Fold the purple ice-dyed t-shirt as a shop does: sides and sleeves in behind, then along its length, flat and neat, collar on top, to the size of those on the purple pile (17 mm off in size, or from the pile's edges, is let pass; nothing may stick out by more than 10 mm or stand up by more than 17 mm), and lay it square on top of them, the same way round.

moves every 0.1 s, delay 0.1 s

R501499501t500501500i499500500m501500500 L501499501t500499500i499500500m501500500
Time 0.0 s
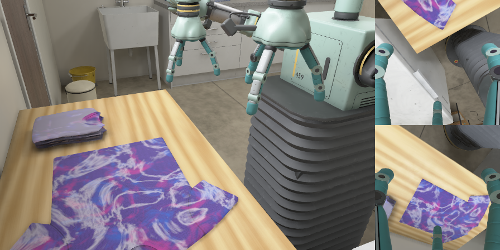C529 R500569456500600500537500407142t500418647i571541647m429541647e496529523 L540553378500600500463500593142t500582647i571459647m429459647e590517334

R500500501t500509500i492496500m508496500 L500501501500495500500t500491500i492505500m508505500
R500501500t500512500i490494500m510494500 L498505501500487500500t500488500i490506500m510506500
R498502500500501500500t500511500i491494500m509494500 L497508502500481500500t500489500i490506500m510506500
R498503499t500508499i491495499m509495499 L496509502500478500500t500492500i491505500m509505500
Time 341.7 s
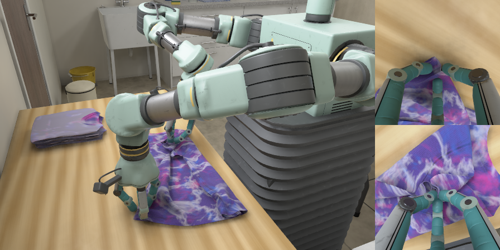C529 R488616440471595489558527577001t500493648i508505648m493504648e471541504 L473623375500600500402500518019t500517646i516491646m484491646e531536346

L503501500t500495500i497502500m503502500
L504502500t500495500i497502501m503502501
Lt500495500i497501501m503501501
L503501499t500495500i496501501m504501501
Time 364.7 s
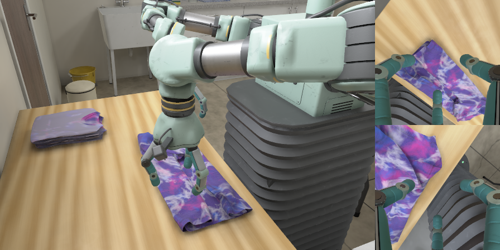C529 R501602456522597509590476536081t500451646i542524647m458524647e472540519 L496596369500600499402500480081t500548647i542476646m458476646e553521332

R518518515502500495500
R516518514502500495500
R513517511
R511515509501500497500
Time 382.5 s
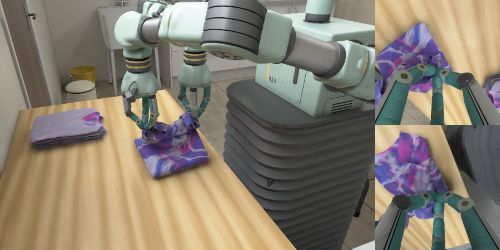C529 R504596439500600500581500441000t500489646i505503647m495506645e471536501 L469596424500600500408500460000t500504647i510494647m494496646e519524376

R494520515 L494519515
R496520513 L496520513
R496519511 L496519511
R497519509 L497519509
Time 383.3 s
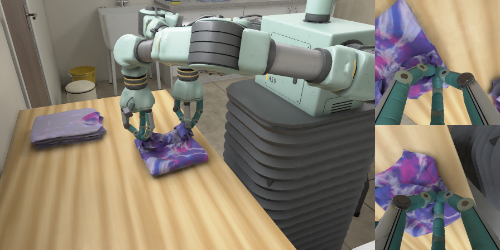C529 R500610449500600500581500441000t500489646i505503647m495506645e470546512 L465610433500600500408500460000t500504647i510494647m494496646e514534384

hold
hold
hold
hold
hold
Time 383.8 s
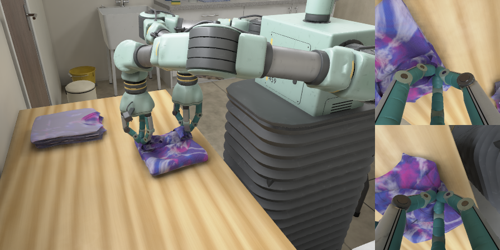C529 R499613450500600500581500441000t500489646i505503647m495506645e470548513 L465613434500600500408500460000t500504647i510494647m494496646e513536386

R501499498 L502499499
hold
R502499498
L502498499
L502498499
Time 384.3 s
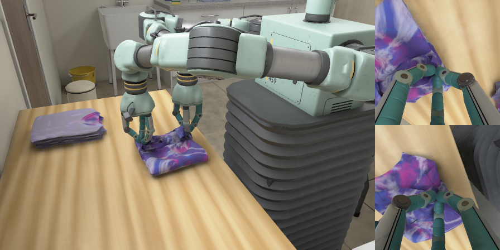C529 R499613449500600500581500441000t500489646i505503647m495506645e470548512 L465613434500600500408500460000t500504647i510494647m494496646e513536385

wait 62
R502499497500501501500 L502499498500501500500
R503499495 L502500497
R504500493500502501500 L503501496500502499500
R504501493500502500500 L503501496
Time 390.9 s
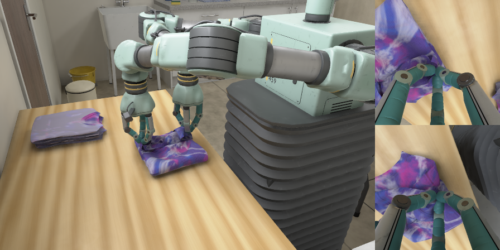C529 R500613449500600500580500440000t500489646i505503647m495506645e470548511 L465613434500600500408500461000t500504647i510494647m494496646e513536385

R503501494500503500500 L503501496501502500500
R503500495 L503500497
hold
L502499500500501500500
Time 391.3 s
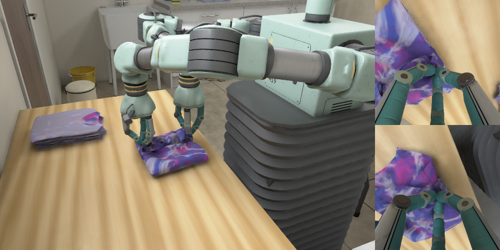C529 R500614447500600500579500438000t500489646i505503647m495506645e470549509 L466614433500600500407500462000t500504647i510494647m494496646e513536383

hold
hold
hold
L502499499
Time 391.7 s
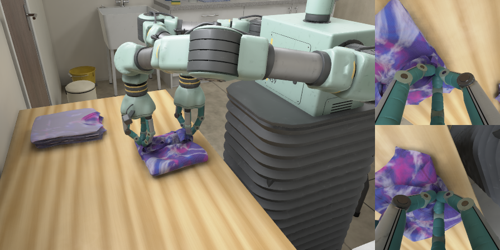C529 R501614446500600500578500438000t500489646i505503647m495506645e470549508 L466614433500600500407500463000t500504647i510494647m494496646e513536383

hold
Rt500516490i478486481m518487485 Lt500483488i477514483m521512484
R502500500t500497498i499499494m498498497 Lt500505497i496503494m501500495
Rt500474501i525514500m475512502 L501499499499500500500t500529501i520489500m476486501
R502499501t500467501i533519500m467516502 Lt500539500i528483500m468480501
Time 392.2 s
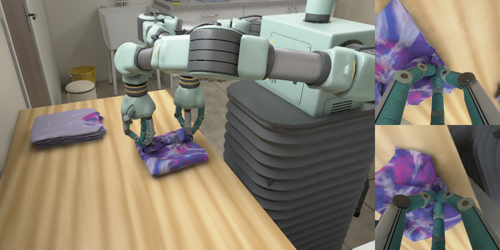C529 R501614446500600500578500438001t500488645i505503647m495506644e470549508 L466614432500600500407500463000t500506647i511495646m493497645e513536383

Rt500470501i533519502m468517502 L500498499t500535500i529482501m468481502
R502498500t500486500i518511500m482510500 Lt500518499i517490500m482490500
Rm493504500 Li506496500m493496500
Lt500501500
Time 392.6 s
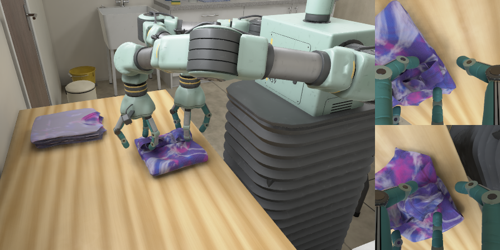C529 R501614447500600500578500438071t500455646i537521647m463522647e470549509 L465614432500600499407500463071t500544646i538478646m462478646e513536384

R502498500 L501498499
Lt500499500
R503498500 L500498499
hold
hold
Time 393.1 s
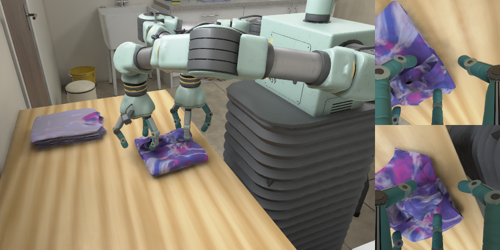C529 R501613447500600500578500438075t500454647i539523647m461523647e470549509 L465613432500600499407500463074t500545647i539477647m460477647e513536384

R502499500 L501498499
hold
R502498501
R502498500 L501498499
R502498500 L500498499
hold
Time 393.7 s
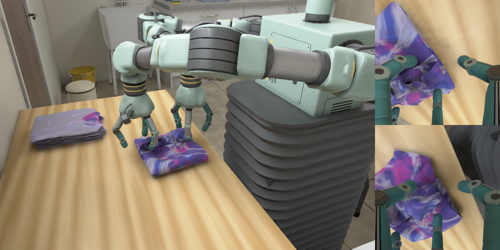C529 R502613447500600500578500438075t500454647i539523647m461523647e470549509 L465613432500600499407500463074t500545647i539477647m460477647e513536384

R502498500
R503498500
L501498499
hold
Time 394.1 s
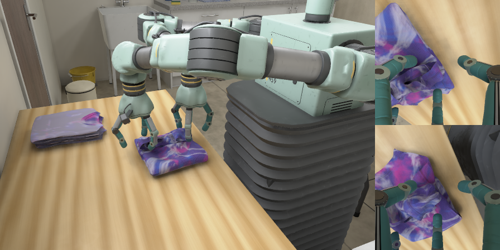C529 R502613447500600500578500438075t500454647i539523647m461523647e470549508 L464613432500600499407500463074t500545647i539477647m460477647e513536384

hold
hold
R502495498506500502500 L501496498507500503500
R503493496513500504500 L501494496514500506500
R504491494518500506500 L502493493519500508500
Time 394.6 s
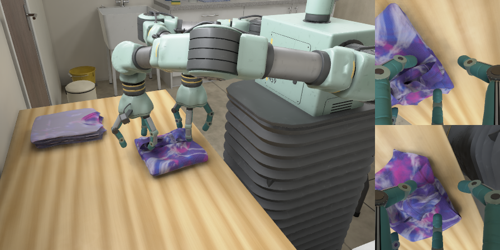C529 R502613447499600501578501438075t500454647i539523647m461523647e470548507 L464613432500600501407500463074t500545647i539477647m460477647e513536383

R505494493519500507500 L503495492519500508500
R504497495518500507500 L503498495518500507500
R502502498516500507500 L502501499516500506500
R500506501 L501505502511500504500
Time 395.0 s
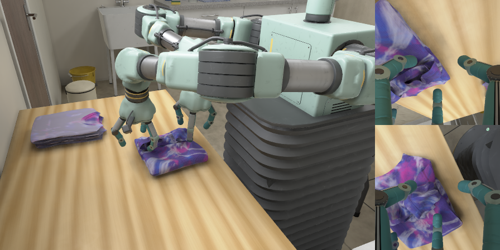C529 R503611446492597523578521440075t500454647i539523647m461523647e471541490 L464611430491597523407500463074t500545647i539477647m460477647e518541367

R500509503505500502500 L500509503
R499509506 L499510505
R499508507 L498508507
R498504509 L498504509
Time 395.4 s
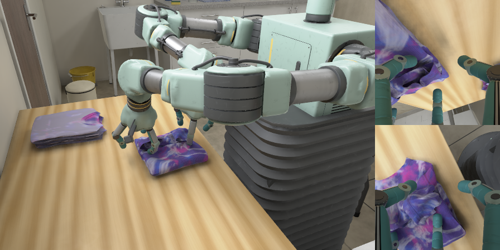C529 R503614447488594532577529443075t500454647i539523647m461523647e472541484 L464614431487594532407500463074t500545647i539477647m460477647e519546362

R498501509 L498501510
R497499510 L498498510
R497497510 L497497510
R497496510 L498495510
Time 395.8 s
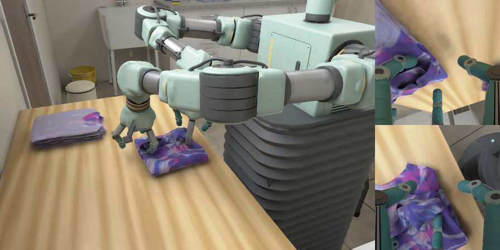C529 R501615450488594532577529443075t500454647i539523647m461523647e472541487 L463615434487594532407500463074t500545647i539477647m460477647e518547365

R497493509 L498493509
R498490508 L498490508
R498487507 L498488507
R499486508 L498486507
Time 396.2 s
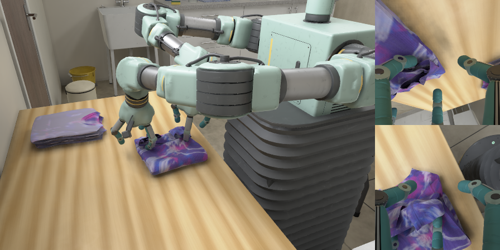C529 R500613453488594532577529443075t500454647i539523647m461523647e471540491 L462614438487594532407500463074t500545647i539477647m460477647e516546368

R499486508 L499486508
R499490506 L499489506
hold
hold
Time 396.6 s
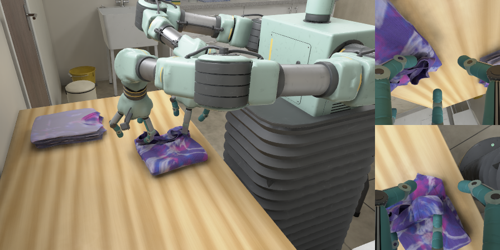C529 R499609456488594531577529443075t500454647i539523647m461523647e472536495 L461609440487594532407500463074t500545647i539477647m460477647e516544370

hold
hold
hold
hold
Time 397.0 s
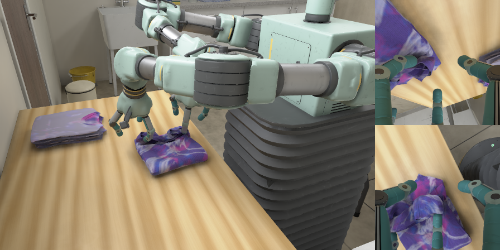C529 R499609456488594532577529443075t500454647i539523647m461523647e472536495 L460609440487594532407500463074t500545647i539477647m460477647e516544371

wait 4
R500498504 L500498503
R498498508500500501500 L499498508
R496498513 L497498513
R495499515 L496499515
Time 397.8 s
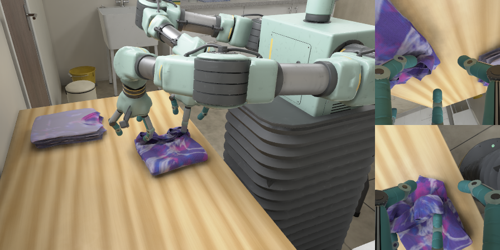C529 R498609457488594532576529443075t500454647i539523647m461523647e472536496 L460609442487594532407500463074t500545647i539477647m460477647e515544371

R494499516 L495499516
R494500516 L495500516
R495500516 L495500517
R495501517 L495501517
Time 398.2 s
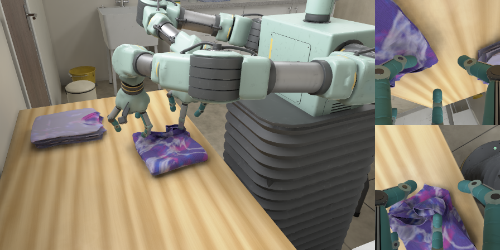C529 R496609463487594532576530443075t500454647i539523647m461523647e472535503 L458609448487594532407500463074t500545647i539477647m460477647e514544377

R495502516 L495502517
R495504516 L495503516
R496505515 L496504515
R496506514 L496505514
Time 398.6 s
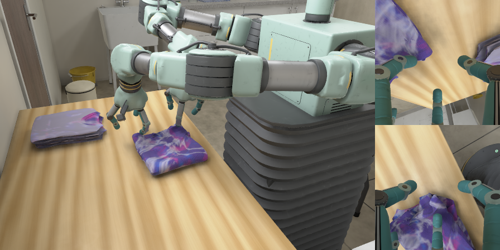C529 R494610469487594531576529443075t500454647i539523647m461523647e472536510 L455610454487594532407500463074t500545647i539477647m460477647e512546384

R496505513 L496505513
R496504513 L496504512
R497500511 L497501511
R498495509 L498496509
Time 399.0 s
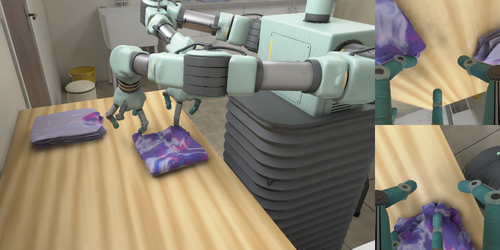C529 R492612474487594532576529443075t500454647i539523647m461523647e472537516 L453613458487594532407500463074t500545647i539477647m460477647e511548389

R499487505498500500500 L499487505498500500500
R500480502496500499500 L501479502496500499500
R502473497493500497500 L503473497492500497500
R504471492490500496500 L505470492489500496500
